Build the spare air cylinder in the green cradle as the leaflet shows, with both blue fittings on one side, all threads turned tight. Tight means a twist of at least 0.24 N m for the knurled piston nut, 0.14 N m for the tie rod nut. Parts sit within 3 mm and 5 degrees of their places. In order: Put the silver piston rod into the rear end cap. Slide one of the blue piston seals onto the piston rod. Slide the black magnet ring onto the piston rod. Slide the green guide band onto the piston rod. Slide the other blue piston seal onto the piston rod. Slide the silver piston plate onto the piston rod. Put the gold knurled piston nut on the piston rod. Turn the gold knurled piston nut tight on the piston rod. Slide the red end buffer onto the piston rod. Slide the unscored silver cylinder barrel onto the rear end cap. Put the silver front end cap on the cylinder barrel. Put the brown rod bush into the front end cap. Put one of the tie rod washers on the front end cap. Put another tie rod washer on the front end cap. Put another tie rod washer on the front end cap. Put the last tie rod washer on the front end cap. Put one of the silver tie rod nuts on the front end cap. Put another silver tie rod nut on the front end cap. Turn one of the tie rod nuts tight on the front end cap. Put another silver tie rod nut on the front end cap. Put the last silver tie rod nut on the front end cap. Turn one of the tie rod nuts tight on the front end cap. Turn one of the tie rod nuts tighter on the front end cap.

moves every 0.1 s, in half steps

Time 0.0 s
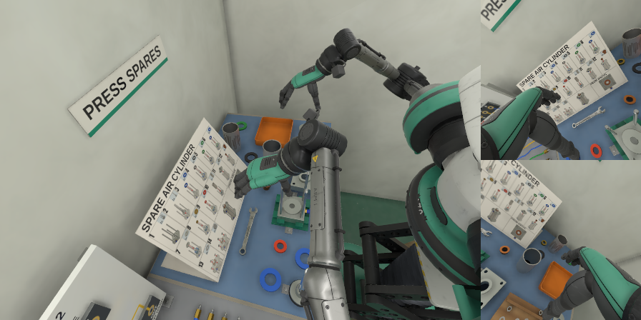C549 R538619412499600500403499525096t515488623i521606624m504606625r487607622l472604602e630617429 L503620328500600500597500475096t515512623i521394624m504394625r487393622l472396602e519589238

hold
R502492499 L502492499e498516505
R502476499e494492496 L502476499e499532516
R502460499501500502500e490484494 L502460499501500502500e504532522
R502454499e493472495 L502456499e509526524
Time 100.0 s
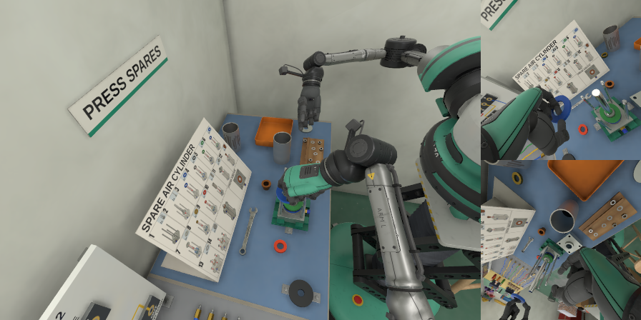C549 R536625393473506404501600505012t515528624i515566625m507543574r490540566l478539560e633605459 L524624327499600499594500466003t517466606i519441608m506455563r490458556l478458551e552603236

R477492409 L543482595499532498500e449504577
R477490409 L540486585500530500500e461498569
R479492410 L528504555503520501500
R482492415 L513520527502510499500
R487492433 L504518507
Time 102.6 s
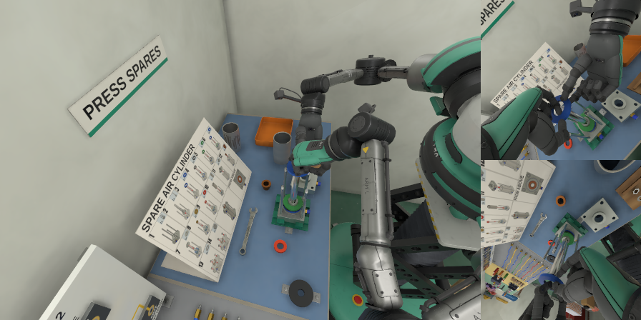C549 R528623356473505404501600505002t515534624i516558626m507543574r490540566l478539560e608615449 L532625343500600499586500449003t518466606i519442608m506455563r490457556l478458551e543606251

Rt499504500i500495500
Ri500495500
Rt500502499i500497499
Rt501507498i501493497m500500499r500500498l501500498
Rt501513496i502488495m500500497r500500497l501500497
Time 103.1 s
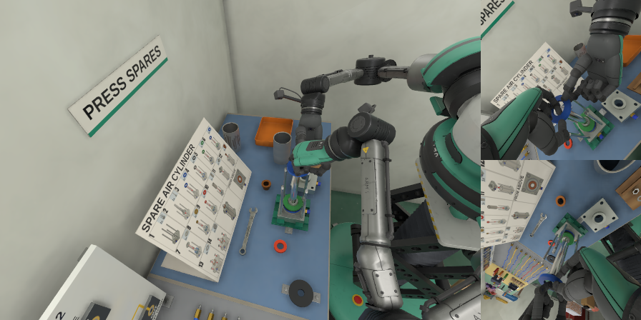C549 R528623356473505404501600505000t515536624i516554626m507543574r490540566l479539560e608615449 L532625343500600499586500449003t518466606i519442608m506455563r490457556l478458551e543606251

Rt502514495i503487494
Rt501515495i502486495m500500497r500500497l501500497
Rm500500497r500500497
Rt501514495m500500497r500500497l500500498
Rm500500497r500500497l500500498
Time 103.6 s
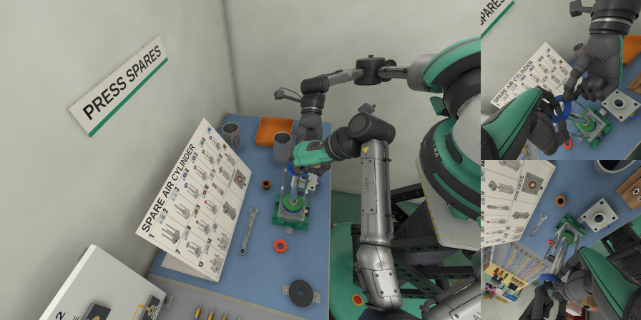C549 R528623356473505404501600505000t515537624i516554626m507543569r490540561l479539555e608615449 L532625343500600499586500449003t518466606i519442608m506455563r490457556l478458551e543606251

Lt501494497i501507495
Ri503486494m500500497r500501497l500501498 Lt500498499i500503498
Lt500501500i500499500
Rm500500497l500501498 Lt500502500
Rm500501498r499501498 Lt500502500i500498500
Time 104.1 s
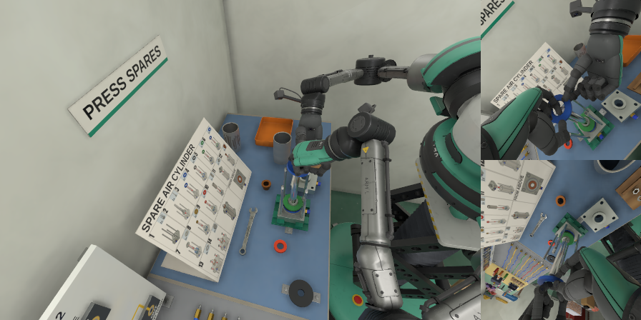C549 R528623356473505404501600505000t514537624i518554625m507544564r491541557l479540552e608615449 L532625343500600499586500449005t518468606i519441608m506455563r490457556l478458551e543606251

Lt500504500i500495500m500501502r500501502l500501501
Lt499504500i499493500m500501506r500502504l500501503
Rt504514495m500501499r500502499l500501499 Lm500502507r500501503l500501503
Li499497500m500501507r500501506l501501505
Li499498500m500500505l500500503
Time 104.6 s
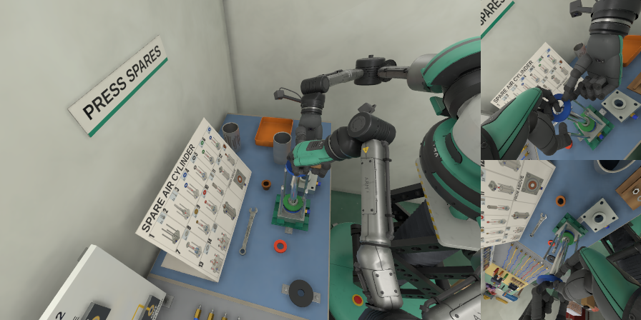C549 R528623356473505404501600505000t515537624i518554625m507545563r490543556l478542551e608615449 L532625343500600500586500449011t518472606i518434608m506458571r490459562l478460556e543606251

L500498500i499499500m500499504r500500504l500500503
L500486500i499499500r500500502
L499470498i499499500r500500502l500500502
L497460486i499500500
R500502500 L495454471i500501500r500501501
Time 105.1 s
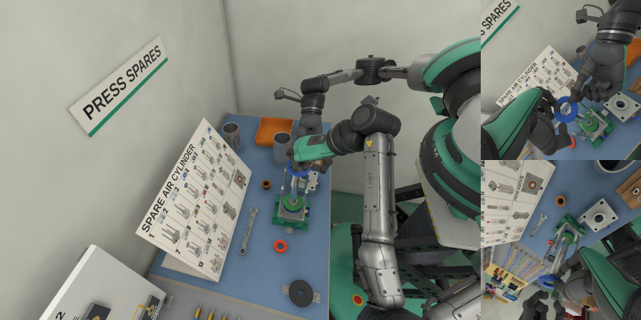C549 R528623356473505404501600505000t515537624i518554625m507545563r490543556l478542551e608615449 L531618341500600500586500449012t518472606i517433608m506457574r490459565l478460559e543604251

R497510499 L492458466l501501501
R495520498 L490466467
R497530499 L486482467500502500500
R500540500 L479498463
R500554500 L467506447500504500500
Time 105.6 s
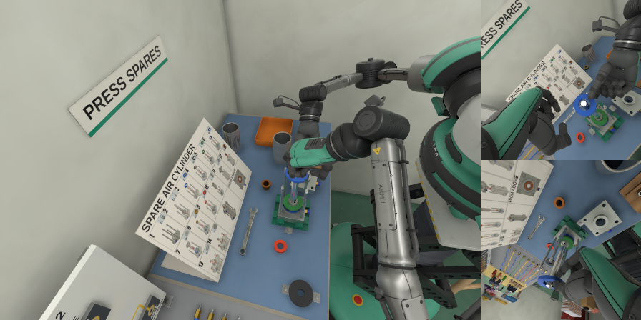C549 R527632356473505404501600505000t515537624i518554625m507545563r490543556l478542551e609618448 L526613331500600500585500448012t518472606i517434608m506457574r490460566l479461559e546601242

R500564500 L454508431500508500500e553492427
R499570498t504514495 L450508422500508500500e561486425
R501572497 L448508419500508500500e565484429
R502572499 L446508419500508500500
R502570499 L446508419500508500500
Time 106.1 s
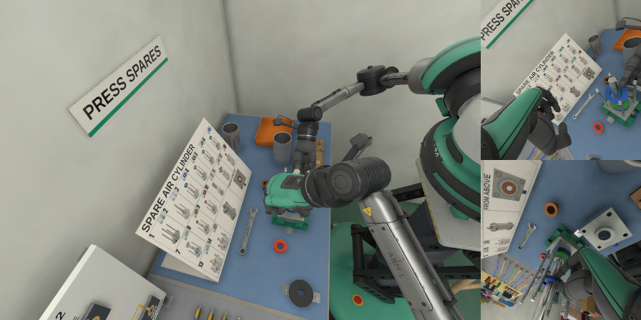C549 R528651355474505404501600505000t516537624i518554625m507545563r490543556l478542551e612624446 L512616310500600500581500441012t518472606i517434608m506457574r490460566l479461559e562597224

R500560500499500498500 L449508420500508500500
R500546500 L449508420501508502500
R500526500 L450508422501508502500
R500508500 L453508428500506500500
L463506445498504501500
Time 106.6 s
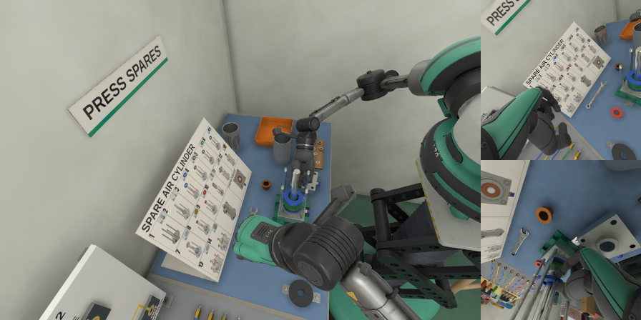C549 R527660355474505404502600505000t516537624i518554625m507545563r490543556l478542551e613628445 L498618289500600500577500436012t518472606i517434608m506457574r490460566l479461559e573593216

L475504463498504501500
Rt505514495 L488502481
L496500493
hold
hold
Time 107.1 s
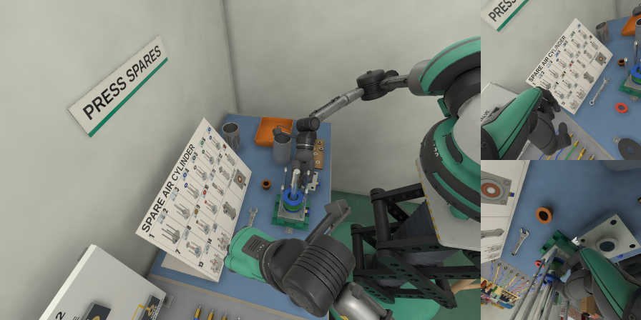C549 R527660355474505404502600505000t517537624i518554625m507545563r490543556l478542551e613627445 L496618286500600500576500435012t518472606i517434608m506457574r490460566l479461559e574593215

R500498500506500499500t503513496i500488496
R502498499513500498500t503510497i500490497
R501498497514500497500t502509497i500492497
R501500497515500495500t500507498i501493497
R501500497515500495500t500506498m500500501r500500501l500500501
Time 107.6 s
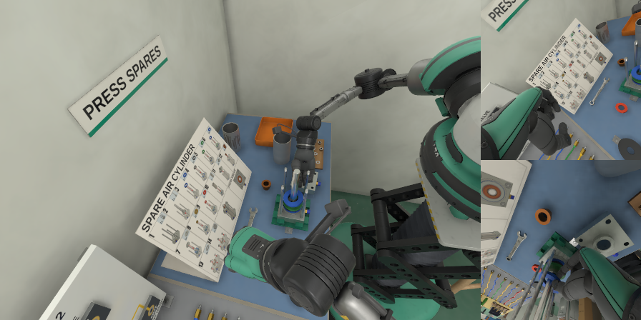C549 R528660355474517405505599516000t518537624i516555626m507545563r490543556l478542551e610626445 L496618286500600499576500435012t518472606i517434608m506457574r490460566l479461559e574593215

R501498497516500496500t500506498i501494498m500499502r500499502
R499498498516500496500t500505498m500499502l501499502
R499498498516500496500i501495499m500499502r500499502
R501500497516500496500t500505499m500500502l501499502
R501500497516500496500r500500502
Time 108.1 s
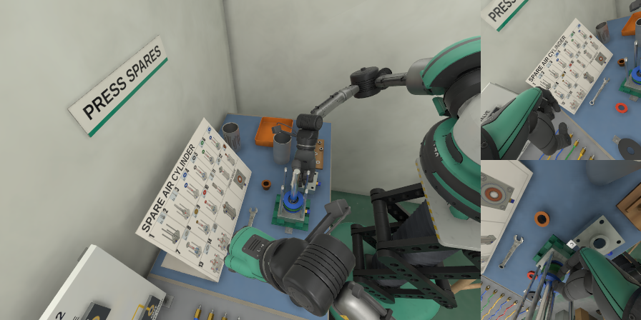C549 R528661355475532409508595531000t517536624i516555626m507544566r490542559l479540553e605623443 L496618286500600499576500435012t518472606i517434608m506457574r490460566l479461559e574593215

R501504497512500496500t500505499m500500502
R499506498505500497500l500500501
R501506502502500499500
R503502505
R503500510
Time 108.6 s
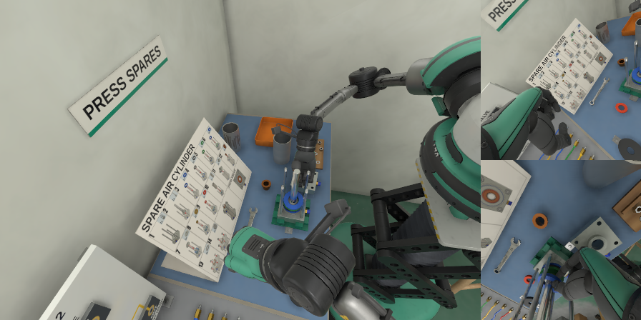C549 R528662355475536410509593535000t516537625i516555626m507544567r490542560l478540554e604623443 L496619286500600499576500435012t518472606i517434608m506457574r490460566l479461559e574593215

R502498508
hold
Rt500503499i500496499
Rt500501500i500499500
R501498502t500499500i500501500
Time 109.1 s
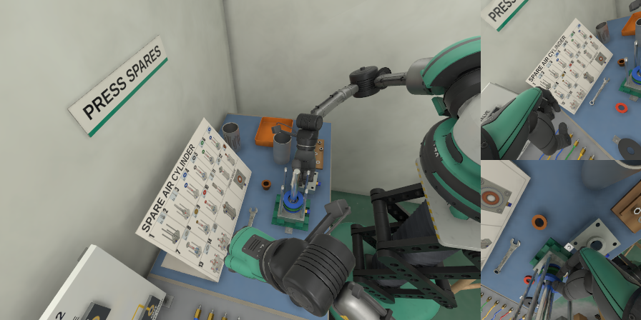C549 R528662356475536410509593535000t516536625i516556626m507544567r490542560l478540554e604623443 L496619286500600499576500435012t518472606i517434608m506457574r490460566l479461559e574593215

R502496504t500499500i500501500
R503494505t500498500i500502500
R502498508t500497500i500502500e502490508
R504502512t500495500i499507500m500500501r500500501l500500501
R504502513t500497500i499506499m500500502r500499503l500500502
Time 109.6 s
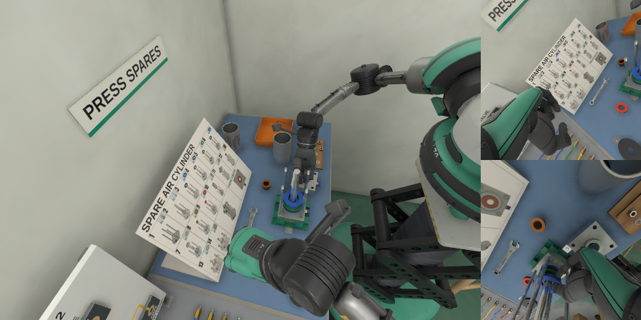C549 R529661358475536410509593535006t516532625i516560626m507544568r490542560l478540555e605621445 L496619286500600499576500435012t518472606i517434608m506457574r490460566l479461559e574593215

R505504515i499504499r500498503
R506504521m500500502r500498503l500500502
R507500528t499500500m500500502r500499503
R508498530m499500502l500500502
R506498526m499500502
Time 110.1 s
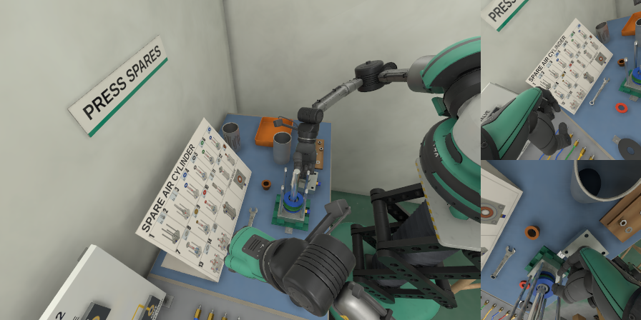C549 R531662365475536410509593535008t515531625i515563625m506544571r490540565l478540558e610620448 L496618286500600499576500435012t518472606i517434608m506457574r490460566l479461559e574593215

R505500515m500500502r500500501l501499502
Rm500500502
Ri500499500
Rm500500501
R499498498
R503496487496508502500
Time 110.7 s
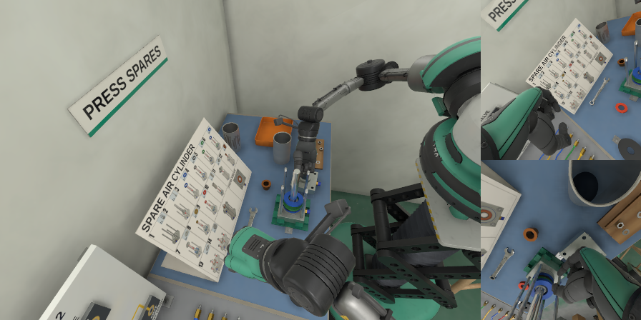C549 R531662366474536410509593534007t515531625i515562625m506544574r490540566l479539559e611619449 L496618286500600499576500435012t518472606i517434608m506457574r490460566l479461559e574593215

R506494477490518503500
R507494470487524504500
R506494468487524504500
R502494472491518504500
R498496479495510503500
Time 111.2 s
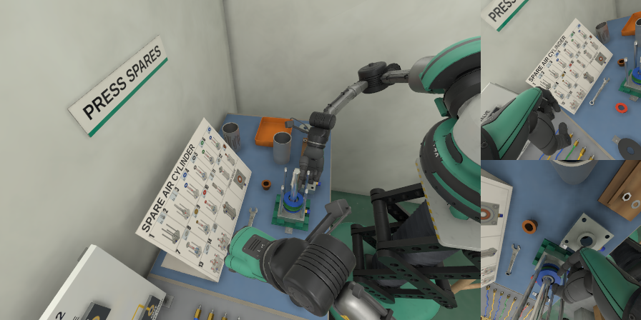C549 R531660358457525414511597523007t515531625i515562625m506544574r490540566l479539559e614622448 L496618286500600499576500435012t518472606i517434608m506457574r490460566l479461559e574593215

R495498485496504502500
R495500489
hold
R499500498i500501500
hold
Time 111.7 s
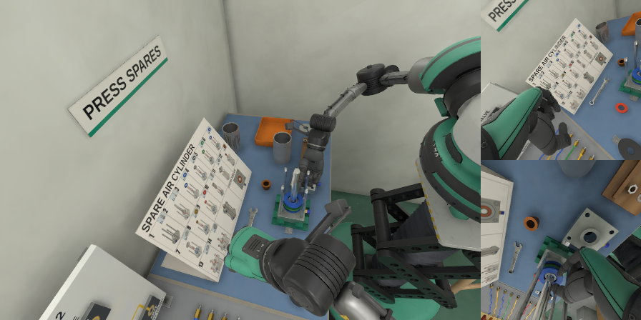C549 R530660356456524414511597522007t515531625i515561625m506544574r490540566l479539559e612623447 L496618286500600499576500435012t518472606i517434608m506457574r490460566l479461559e574593215

hold
R507500510
R514500520
R518500527
R518500527
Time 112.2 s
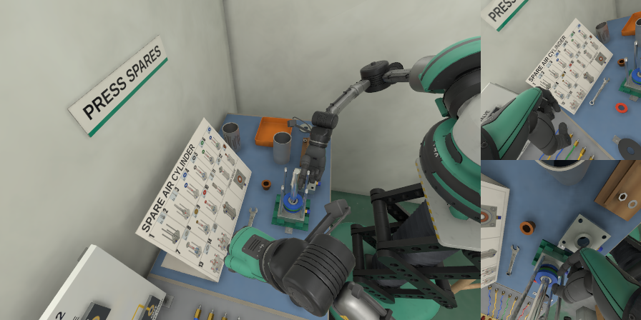C549 R533660360456524414511597522008t515531625i515562625m506544574r490540566l479539559e616622449 L496619286500600500576500435012t518472606i517434608m506457574r490460566l479461559e574593215

R515498526
R513498522
R510500511
R504500503
hold
hold
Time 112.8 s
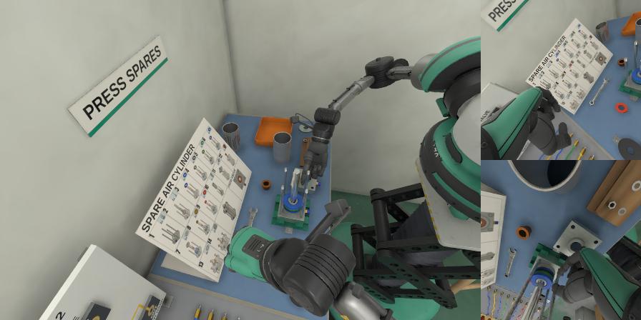C549 R536660364456524414511597522008t515531625i515562625m506544574r490540566l479539559e621619452 L496618286500600499576500435012t518472606i517434608m506457574r490460566l479461559e574593215

R501484502
R502464504
R502450504e496476509
R502446504
R502452504
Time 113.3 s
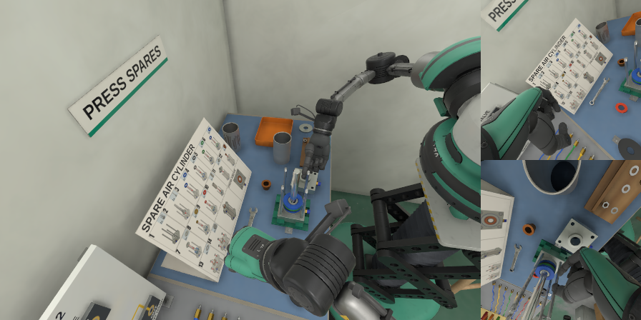C549 R536650365455524414511597522008t515531625i515562625m506544574r490540566l479539559e620615454 L496618286500600499576500435012t518472606i517434608m506457574r490460566l479461559e574593215

R502460504
R501478502
R502492499500500500500
hold
R500500500
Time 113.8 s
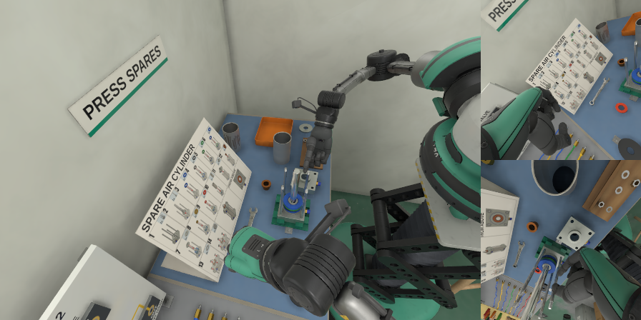C549 R536645365455524414511597522008t515531625i515562625m506544574r490540566l479539559e620614454 L496618286500600499576500435012t518472606i517434608m506457574r490460566l479461559e574593215

hold
Rt500496501i499507502
Rt500483502i499521502
Rt500468501i499534500
Rt500464498i500534497
Rt500474496i501522496
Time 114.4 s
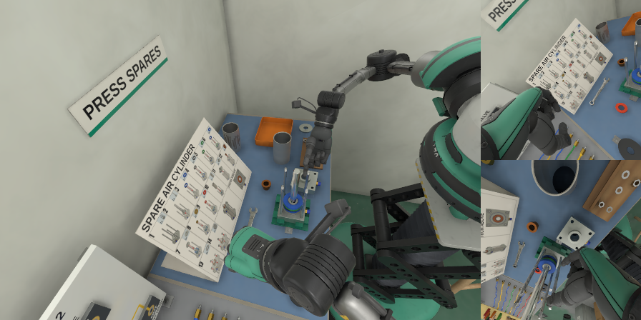C549 R536645365455524414511597522054t515501626i514596626m506544574r490540566l479539559e620614454 L496618286500600499576500435012t518472606i517434608m506457574r490460566l479461559e574593215

hold
hold
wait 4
Lt500500501i500500501
Lt500505507i498494509
Lt500517516i497480516
